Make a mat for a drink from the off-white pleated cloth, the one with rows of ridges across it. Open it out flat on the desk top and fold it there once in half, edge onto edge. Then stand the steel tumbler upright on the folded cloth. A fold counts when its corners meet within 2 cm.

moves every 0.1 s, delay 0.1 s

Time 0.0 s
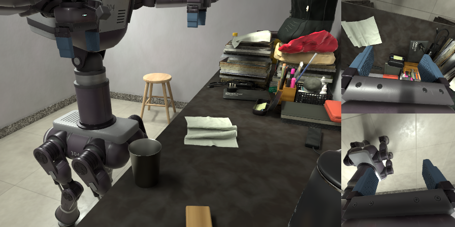C524 R440536424499600500462500408094e357492401 L526527510499600500538500593094e550493593

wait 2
R501500499
R501501498
R502502497501501499500
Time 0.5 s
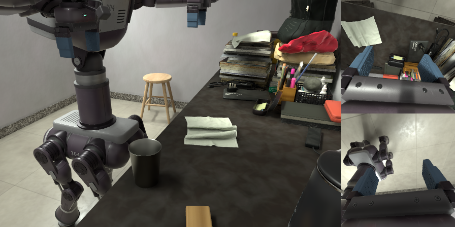C524 R440536424499600500462500408094e357492401 L526527510499600500538500593094e550493593

R503503496e500508499
R505504495501502499500e501509498
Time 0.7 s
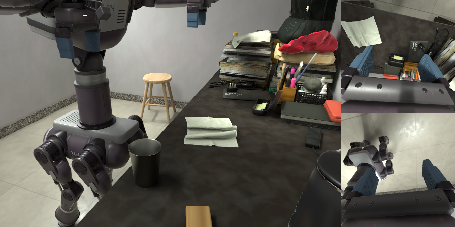C524 R440536424500600501461500408094e357492401 L526527510499600500538500593094e550493593

R506505494502502498500e501510499
R507506493502502498500e500513498
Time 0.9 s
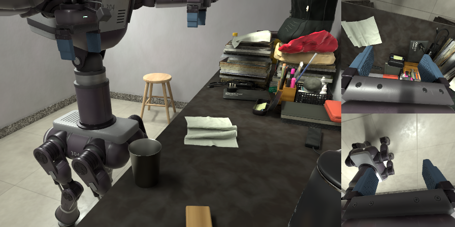C524 R441537423501600501460501408094e357494401 L526527510499600500538500593094e550493593

R507506492502502498500e502513498
R507507492503502498500e501513498
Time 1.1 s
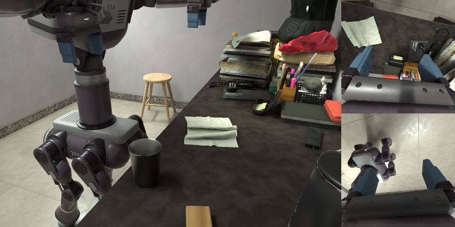C524 R443538421502600503459504409094e358497400 L526527510499600500538500593094e550493593

R510509491503502498500e504514498
R512510490503502497500e506515498
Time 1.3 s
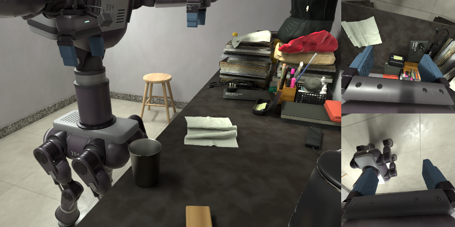C524 R444540420503600505458506410094e358500400 L526527510499600500538500593094e550493593

R512512491503502497500e506520497
R514512491503502497500e507519496
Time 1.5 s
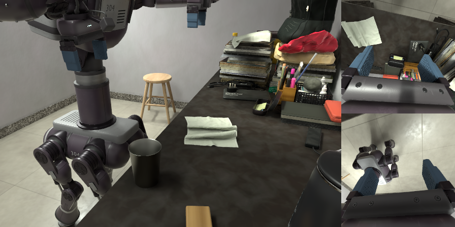C524 R447542418505600507457509410094e359503400 L526527510499600500538500593094e550493593

R514514491504502497500e509519497 Le501502499
R517516491504502498500e510523497
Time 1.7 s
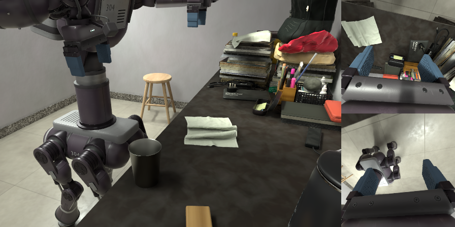C524 R449545416508599510456512411094e361507399 L526526510499600500538500593094e550493593

R519516492504501498500e513521496
R518517494504501498500e516520496
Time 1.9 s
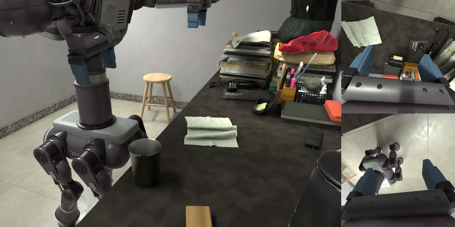C524 R454549414509599513454516412094e363512398 L527527510499600500538500593094e550493593

R521520494504501498500e516521496
R525520495503500498500e519521496
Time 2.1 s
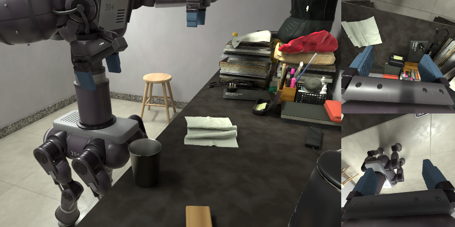C524 R457552413511598516454519413094e367516397 L525526510499600500538500593094e550493593

R524521498503499498500e521523497
R525519499503498498500e523520497
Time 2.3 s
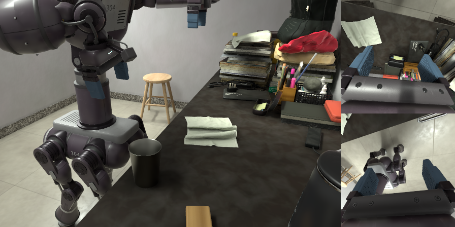C524 R463557411512598518454522414094e371521396 L526527510499600501538500593094e550494593

R526521501503498499500e525519497
R529522502502498500500e528517496
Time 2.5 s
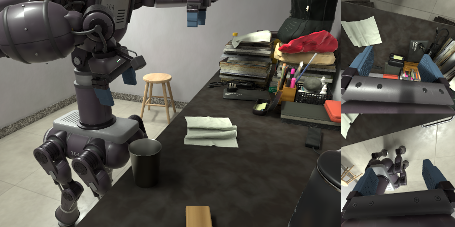C524 R468561411513597521456524413094e376525396 L526526510499600500538500593094e550493593

R530521504502497500500e530516497
R529519506501496500500e530513497
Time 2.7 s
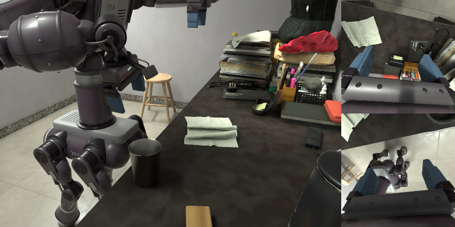C524 R474566412512597523458526413094e382529395 L526527510499600500538500593094e550493593

R530519507501495500500e531511498
R530519508500495500500e532510499
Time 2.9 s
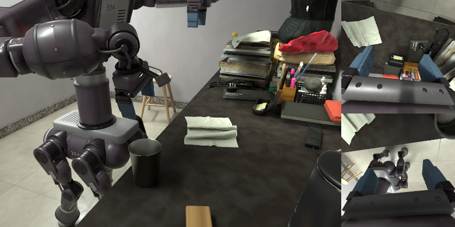C524 R480570413511596524460527412094e389532394 L526526510499600500538500593094e550493593

R531517509499495500500e533508499
R529516510498495500500e534505499
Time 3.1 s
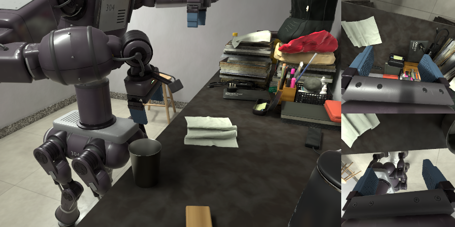C524 R487574415510596525464527411094e396534394 L526527510499600500538500593094e550493593

R529515511498494501500e534503500
R528513510497494501500e533501501
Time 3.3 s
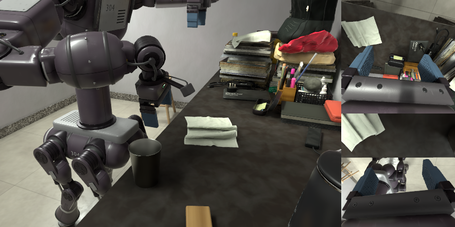C524 R494578417509597524467526409094e403535393 L526527510499600500538500593094e550493593

R527511510497494501500e533500501
R525510509496494501500e531498502
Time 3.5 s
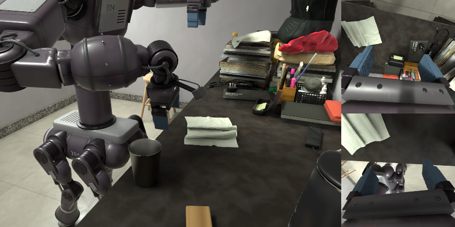C524 R500581419506597522472523407094e411536394 L526526510499600500538500593094e550493593

R525510509496494501500e530497502
R523507508495494500500e529495502
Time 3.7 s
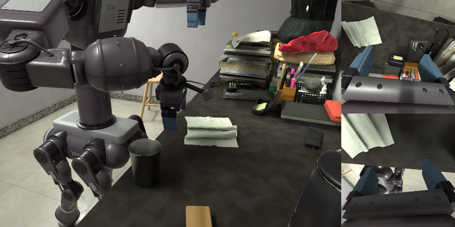C524 R505583421504598520476520405094e418535394 L526527510499600500538500593094e550493593

R521507507495495501500e527494503
R520505506495495501500e525493503
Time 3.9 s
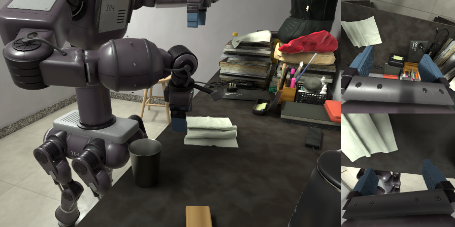C524 R510585423503599517480517403094e424534394 L526527510499600500538500593094e550493593

R518503505495495500500e523493503
R516503504495496500500e521493503
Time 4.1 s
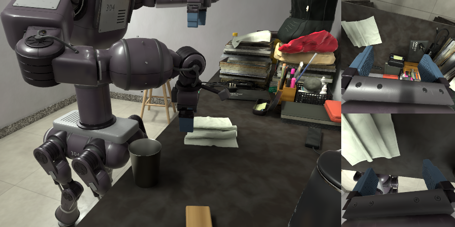C524 R515586424502599513484513402094e430533395 L526526510499600500538500593094e550493593

R516502503495496500500e520492504
R513501502495496501500e517493504
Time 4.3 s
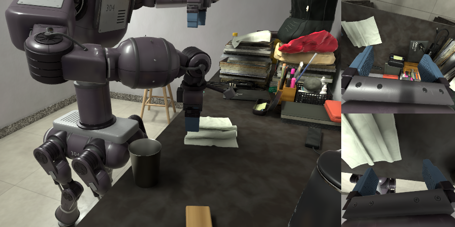C524 R518587425501600509487509401094e434531396 L526527510499600500538500593094e550493593

R511501502496497500500e515494503
R510501501497497500500e512494502
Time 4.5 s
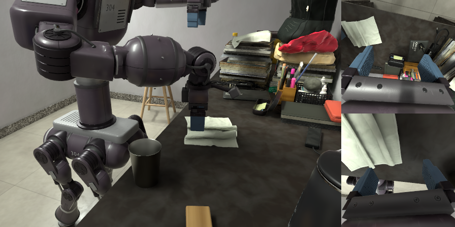C524 R521587426500600505490505401094e438530397 L526526510499600500538500593094e550493593

R508501501497498500500e510495502
R506499501497498500500e508496502
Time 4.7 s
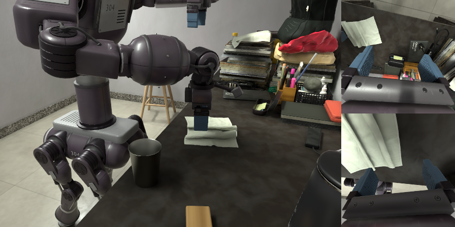C524 R524587426500600503492503400094e441529397 L526527510499600500538500593094e550493593

R504499500e506497501
hold
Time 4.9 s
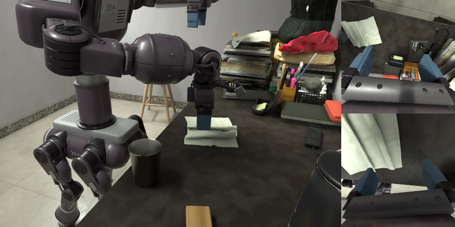C524 R525587426500600501494501400094e443528398 L526527510499600500538500593094e550493593

R501501500
hold
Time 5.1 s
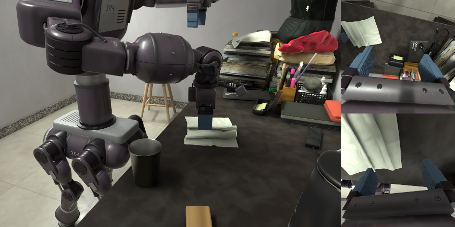C524 R526587426500600500494500400094e444527398 L526527510499600500538500593094e550493593

hold
hold
